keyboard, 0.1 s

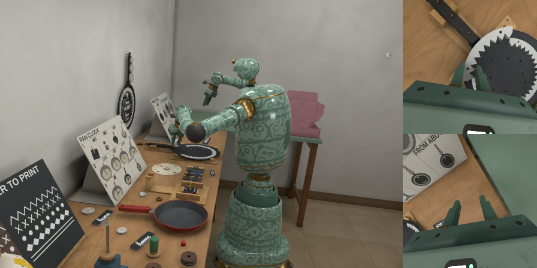R 66 415 2244, -30 94 15, 45 0 89, 44. L -103 552 1697, -16 92 34, 91 1 41, 25. Base. Camera 631, 2 28 96, 100 -8 0

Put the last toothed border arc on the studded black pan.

L> d7 f8 w2 x4
